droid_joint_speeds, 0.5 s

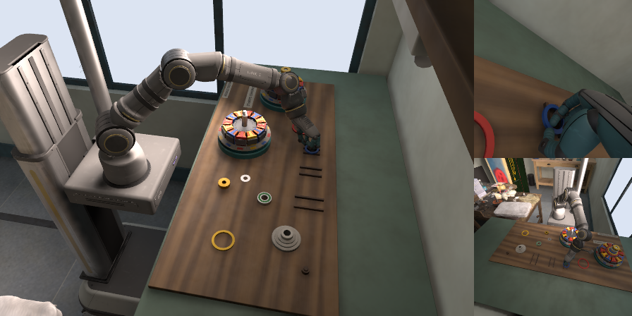R joints -29 43 -8 68 -33 55 78, 611 149 17, 0 0 -100, 78 -63 -1, 0, tips 15 29 90, 16 46 91, 5 38 53. Torso joints 446. Base. Camera 545 -699 765, -13 71 -69, 98 18 0

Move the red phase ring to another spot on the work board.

[-0.08, -0.27, 0.12, 0.16, -0.02, -0.07, -0.30, 0.89, 0.000, -0.007, 0.000, -0.003, 0.012, -0.001, 0.000, -0.001, 0.013, 0.000, 0.000, 0.000, 0.000]
